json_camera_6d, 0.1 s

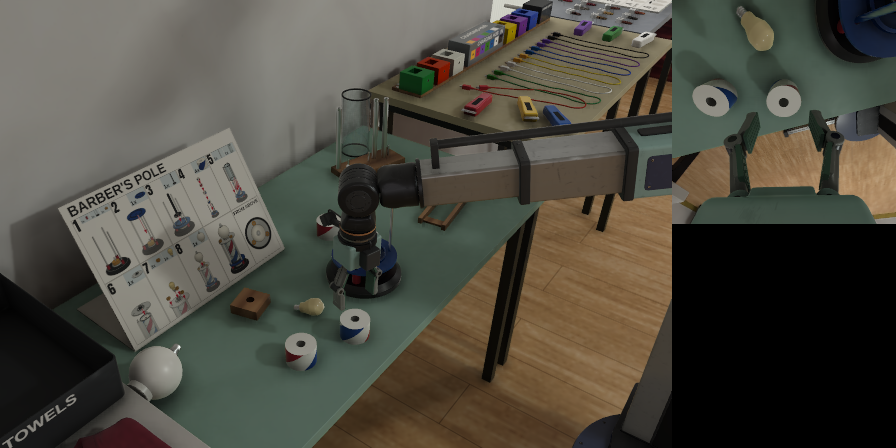R 37 132 1215, -1 83 56, 80 -33 49, 63. Base. Camera 893, 0 -83 -56
{"arm": {"position": [0.037, 0.132, 1.215], "rotation": [-0.596, -0.455, 0.662, 0.803, -0.332, 0.495], "gripper": 0.063}, "base": [0.000, 0.000, 0.000]}

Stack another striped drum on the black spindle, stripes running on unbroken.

{"arm": {"position": [0.037, 0.135, 1.218], "rotation": [-0.596, -0.455, 0.662, 0.803, -0.333, 0.494], "gripper": 0.078}, "base": [0.000, 0.000, 0.000]}
